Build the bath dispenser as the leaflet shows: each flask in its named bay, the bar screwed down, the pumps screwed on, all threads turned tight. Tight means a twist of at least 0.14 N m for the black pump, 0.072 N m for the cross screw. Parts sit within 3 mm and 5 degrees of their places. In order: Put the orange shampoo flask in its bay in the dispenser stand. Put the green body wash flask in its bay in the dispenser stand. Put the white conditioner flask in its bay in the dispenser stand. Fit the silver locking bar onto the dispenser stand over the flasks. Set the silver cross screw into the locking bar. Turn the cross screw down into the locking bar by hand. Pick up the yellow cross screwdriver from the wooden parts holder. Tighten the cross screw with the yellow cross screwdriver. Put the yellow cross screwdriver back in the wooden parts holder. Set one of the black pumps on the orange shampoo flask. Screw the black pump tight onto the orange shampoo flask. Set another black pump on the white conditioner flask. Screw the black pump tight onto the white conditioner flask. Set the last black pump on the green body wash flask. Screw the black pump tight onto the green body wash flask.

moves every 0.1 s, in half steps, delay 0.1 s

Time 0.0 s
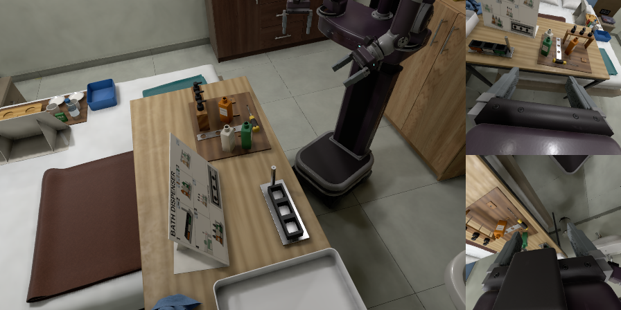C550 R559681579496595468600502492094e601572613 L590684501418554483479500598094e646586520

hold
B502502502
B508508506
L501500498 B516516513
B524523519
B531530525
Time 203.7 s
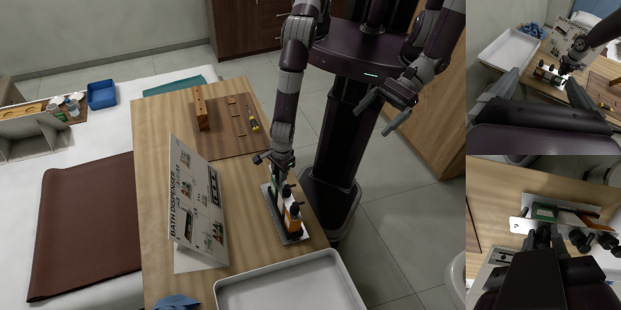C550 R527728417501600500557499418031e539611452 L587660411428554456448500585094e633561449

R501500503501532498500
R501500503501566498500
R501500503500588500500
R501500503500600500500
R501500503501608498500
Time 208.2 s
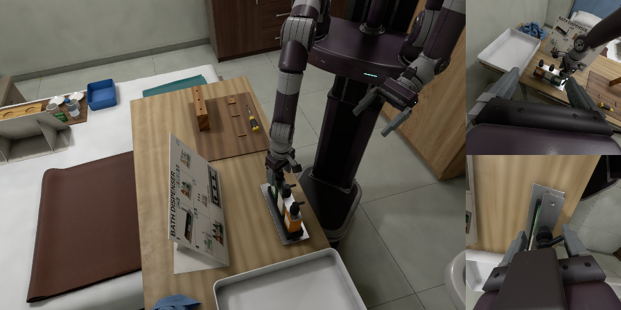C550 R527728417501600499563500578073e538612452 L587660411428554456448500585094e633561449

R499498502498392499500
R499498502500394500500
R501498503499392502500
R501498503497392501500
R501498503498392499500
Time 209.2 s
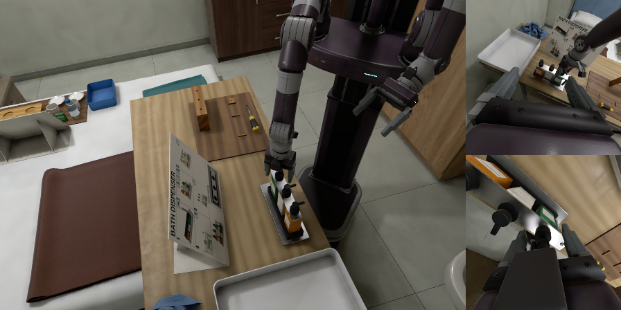C550 R527728417502600500401502514073e538612452 L587660411428554456448500585094e633561449

R499498502499390502500
R502498501497392501500
R501500503497394501500
R501498503499392502500
R499498502499392502500
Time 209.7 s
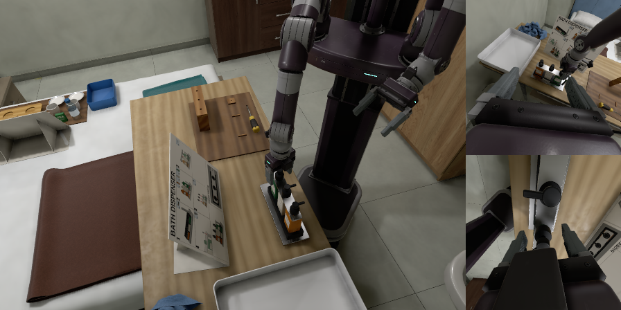C550 R527728417501600500435501424073e538612452 L586660411428554456448500585094e633561449

R500498500500390500500
R501498503498390499500
R501498503497392501500
R501498503497392501500
R501498503500392500500
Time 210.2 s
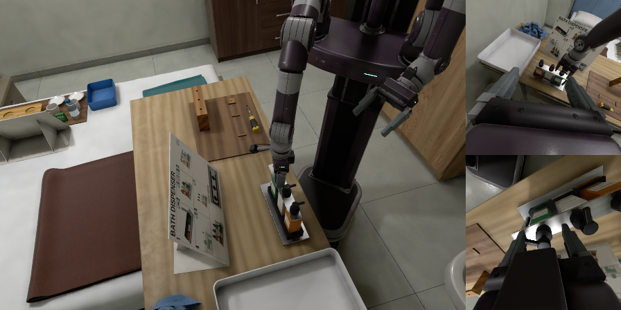C550 R527728417501600500530499405073e538612452 L586660411428554456448500585094e633561449

R499498502500394500500
R500498500497406501500
R500498500497424501500
R501498503500454500500
R500500504500484500500
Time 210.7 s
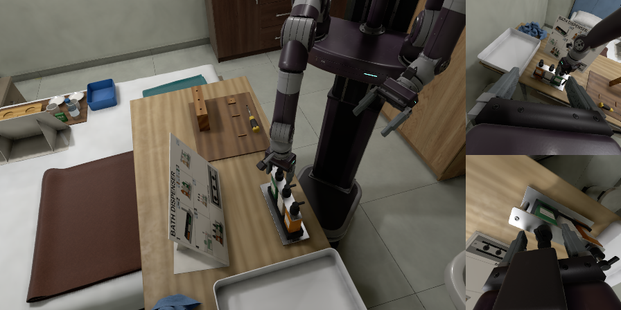C550 R527728417501600500582499443073e539612452 L586660411428554456448500585094e633561449

hold
R501498503500502500460
R502498501500500500460
R502498501500500500460
R501498503500500500460
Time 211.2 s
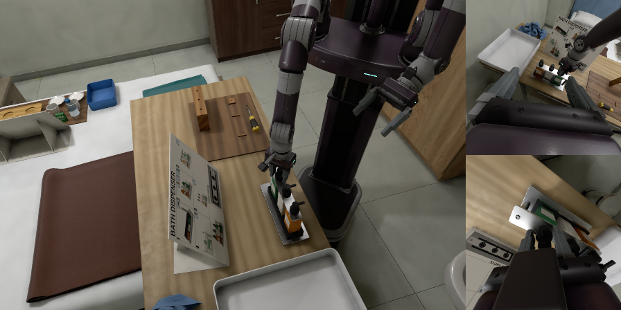C550 R527728417501600500583499444032e539612452 L587660411428554456448500585094e633561449

hold
hold
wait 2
R499498502500532500500
R499498502500566500500
R501498503500588500500
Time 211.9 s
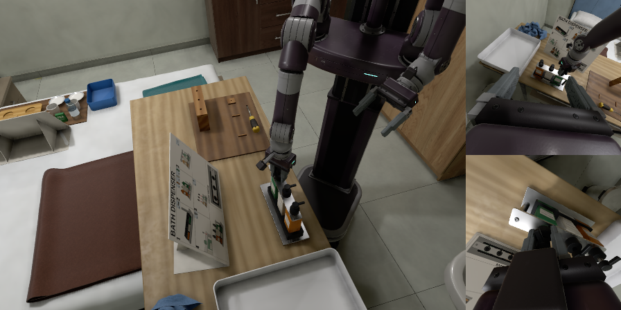C550 R527728417501600500561499421031e538612452 L587660411428554456448500585094e633561449

R501498503500600500500
R501498503500606500500
R501498503501610498500
R499498502503608499500
R502498501503608499500
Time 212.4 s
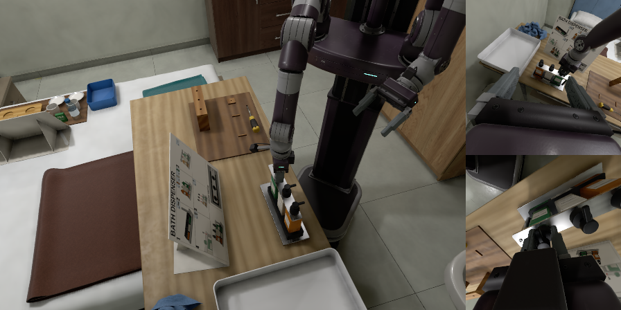C550 R527729417502600500468501405031e538612452 L587660411428554456448500585094e633561449

R501498503500610500500
R501498503500610500500
R501498503501610498500
R500498500503610499500
R501498503503608499500
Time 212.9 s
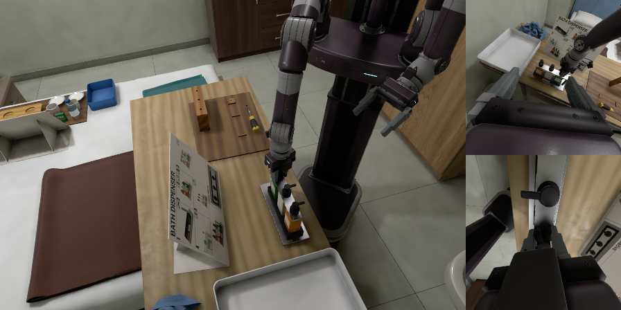C550 R527729417501600500403502477031e538612452 L586660411428554456448500585094e633561449

R501498503501608498500
R501498503500608500500
R501498503501610498500
R501498503501610498500
R501498503501608498500
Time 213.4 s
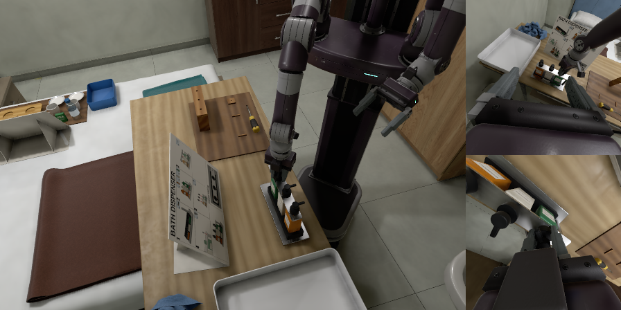C550 R527729417501600500422501563031e538612452 L587660411428554456448500585094e633561449

R501498503501608498500
R501498503501608498500
R499498502500610500500
R499498502500608500500
R499498502500608500500
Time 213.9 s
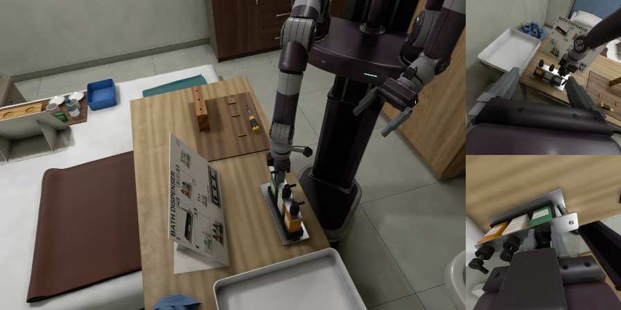C550 R527729417501600500511500599031e538612452 L587660410428554456448500585094e633561449

R499498502500608500500
R500498504500608500500
R500498504500610500500
R500498504500610500500
R499498502501606498500
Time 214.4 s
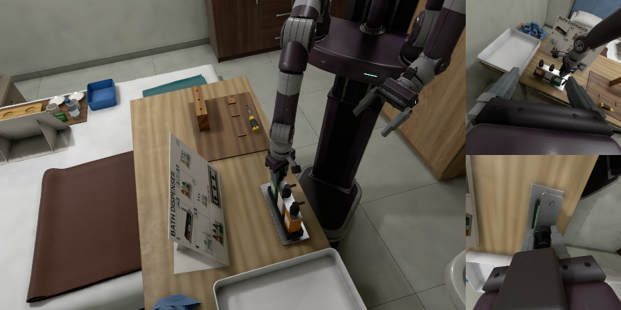C550 R527729417501600500594499535031e538612452 L587660410428554456448500585094e633561449

R501498503501596498500
R500498504500578500500
R501498503500548500500
hold
hold
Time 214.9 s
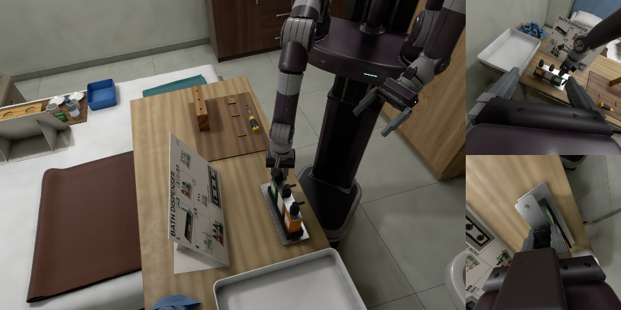C550 R527729417501600500599499488031e538612452 L587660411428554456448500585094e633561449

hold
R501498503500500500540
R501498503500500500540
R501498503500500500533
hold
R499498502500482500500
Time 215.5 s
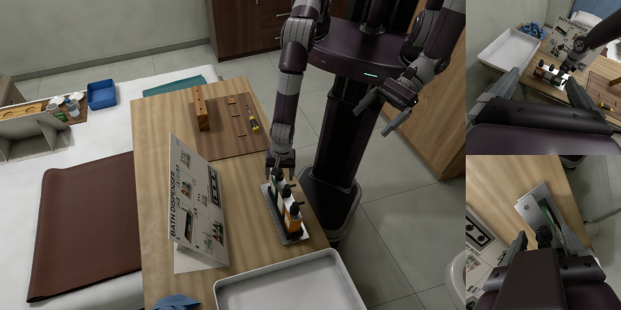C550 R527729417501600500599499488072e538612452 L587660411428554456448500585094e633561449

R499498502500454500500
R501498503498426499500
R501498503498406499500
R501498503498396499500
R501500503499392502500
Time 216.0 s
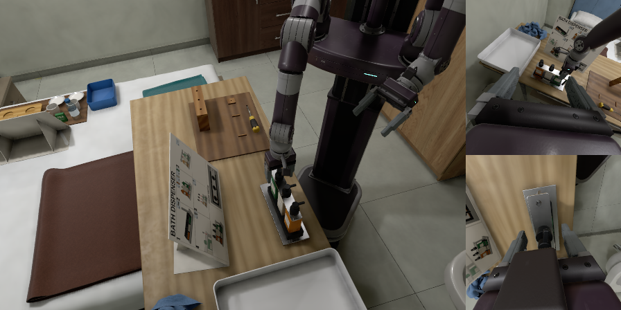C550 R527729417502600500584499555072e538612452 L587660411428554456448500585094e633561449

R499498502499392502500
R500498500498394499500
R502498501498394499500
R501498503498394499500
R501498503499392502500
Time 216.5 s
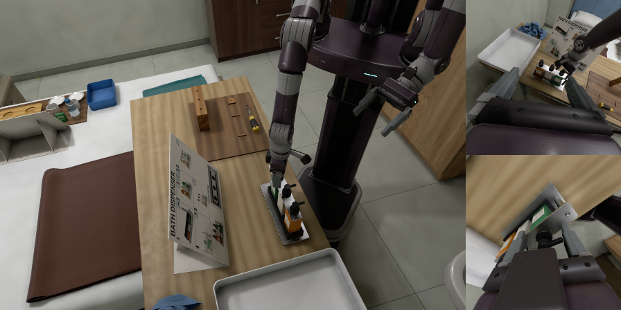C550 R527729417502600499500501600072e538613452 L586660411428554456448500585094e633561449

R501498503499392502500
R501498503498392499500
R499498502498394499500
R499500502499394502500
R501500503499392502500
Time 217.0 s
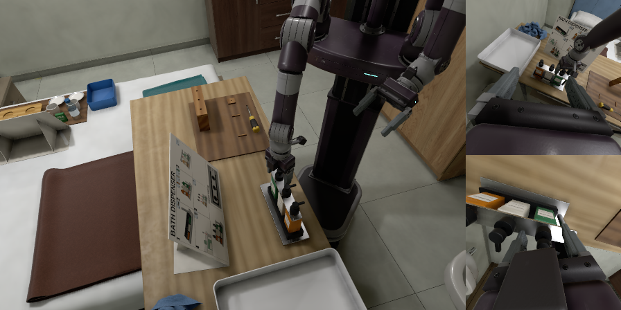C550 R527729417502600500416502554072e538613452 L586660411428554456448500585094e633561449

R501498503500400500500
R501498503498412499500
R501498503498438499500
R501498503500472500500
hold
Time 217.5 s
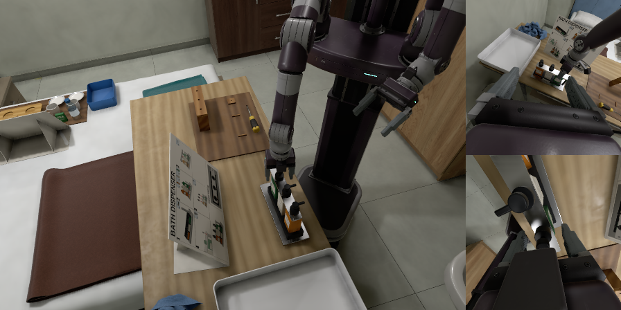C550 R527729417502600500400502491072e538613452 L586660411428554456448500585094e633561449

hold
R499498502499500502460
R499498502499500502460
R501498503500500500460
R501498503500502500468
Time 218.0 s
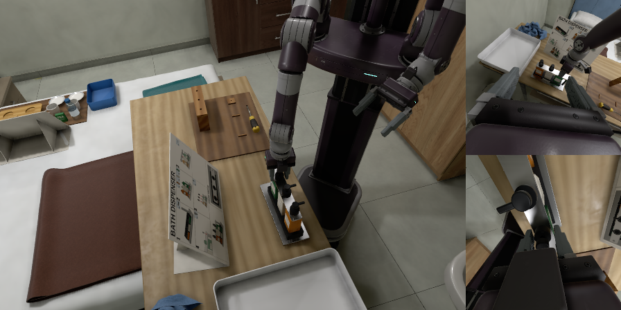C550 R527729417502600500400502490032e538613452 L587660411428554456448500585094e633561449

hold
hold
R502498501500516500500
R502498501500546500500
R501498503501574498500
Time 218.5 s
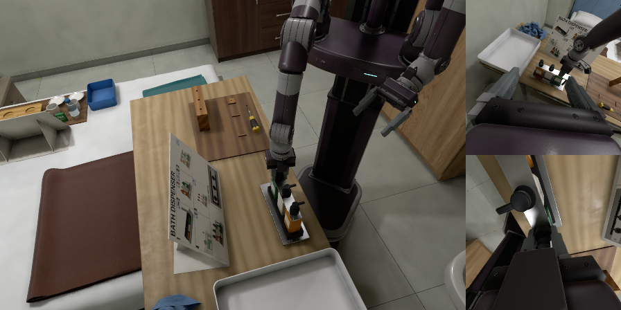C550 R527729417501600500400501500031e539613452 L586660411428554456448500585094e633561449

R499498502501594498500
R501498503500604500500
R501498503500608500500
R499498502500598500500
R499498502501582498500
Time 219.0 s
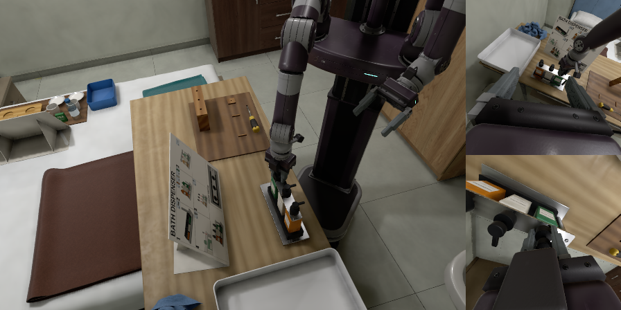C550 R527729417501600500437501578031e538613452 L587660411428554456448500585094e633561449

R499498502500564500500
R499498502500550500500
R499498502498534499500
hold
hold
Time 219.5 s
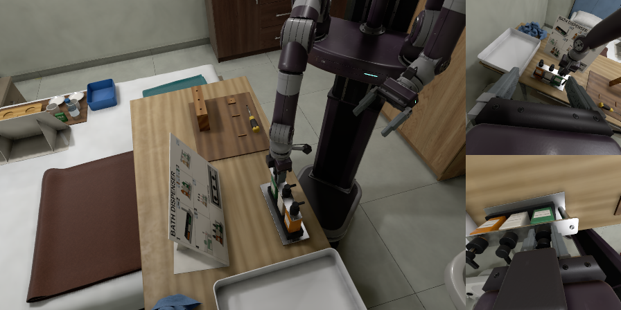C550 R527729417502600499479501598031e538613452 L587660411428554456448500585094e633561449

hold
R501498503500502500527
hold
hold
hold
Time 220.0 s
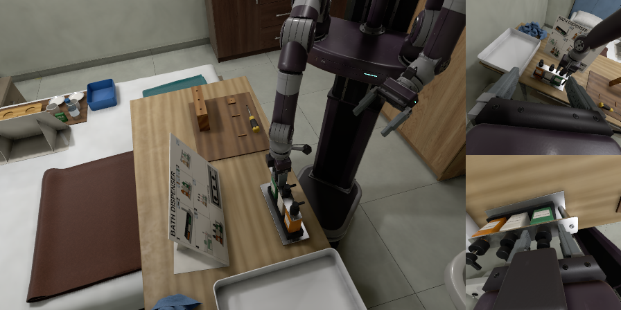C550 R527729417502600499480501598058e538613452 L587660411428554456448500585094e633561449

R501494503
R501484503
R500466500
R500448500
R502432505
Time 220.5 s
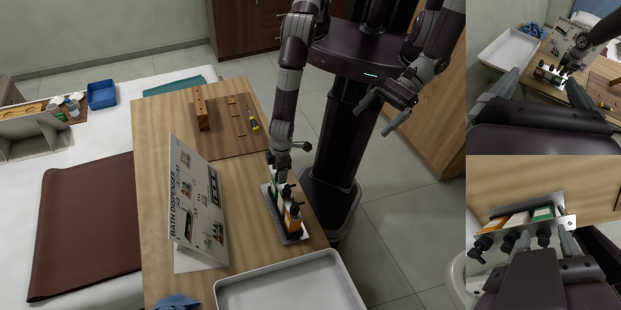C550 R527723417502600499480501598058e539607453 L586660411428554456448500585094e633561449

R502420508
R510426531500500500536
R523448567
R530468594
R533478602
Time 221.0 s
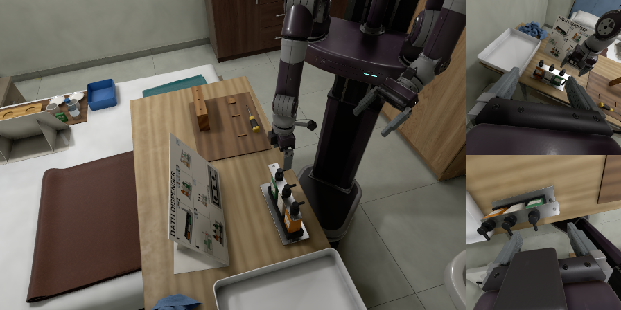C550 R532707431502600498480502598094e541589461 L587660411428554456448500585094e633561449

R531486590
R522490564
R513494539
hold
hold
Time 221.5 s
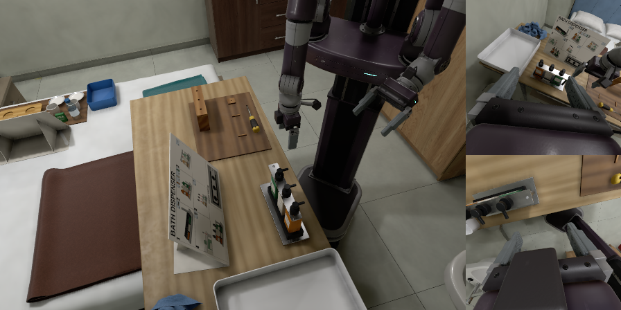C550 R536705443502600499480501598094e543582467 L586660411428554456448500585094e633561449

hold
hold
hold
hold
hold
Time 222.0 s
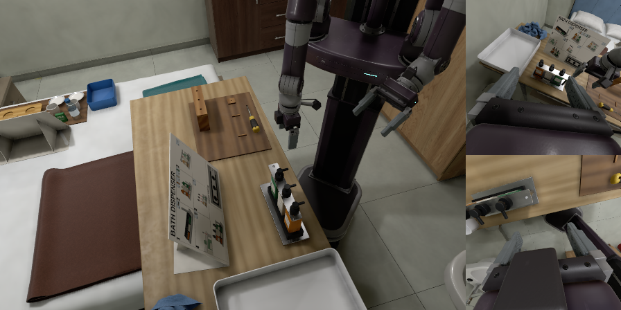C550 R536705443502600499480501598094e543583467 L586660411428554456448500585094e633561449

hold
hold
hold
hold
hold
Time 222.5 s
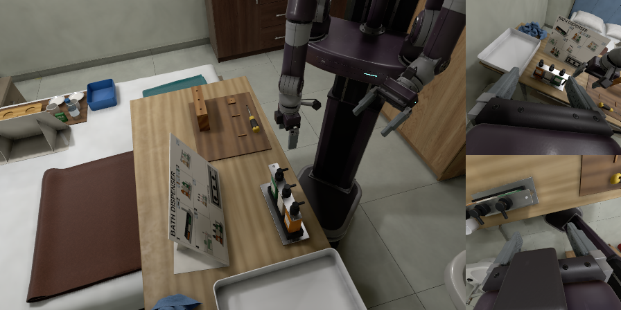C550 R536705443502600499480501598094e543583467 L586660411428554456448500585094e633561449

done
